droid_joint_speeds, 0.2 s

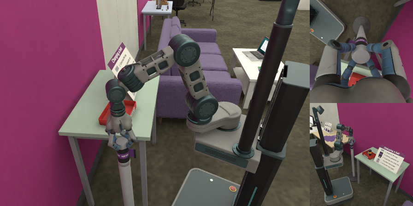R joints -55 12 14 110 0 56 42, 415 382 151, 0 0 -100, 100 2 0, 48, tips 0 -33 156, 33 0 156, 0 33 156, -34 0 156. Torso joints 586. Base. Camera -46 927 833, 39 -73 -56, -88 -48 0

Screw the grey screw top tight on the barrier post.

[-0.28, 0.41, 0.03, -0.04, -0.01, -0.01, 2.12, 0.80, 0.000, 0.000, 0.000, 0.000, 0.000, 0.000, 0.000, 0.000, 0.000, 0.000, 0.000, 0.000, 0.000, 0.000, 0.000, 0.00]
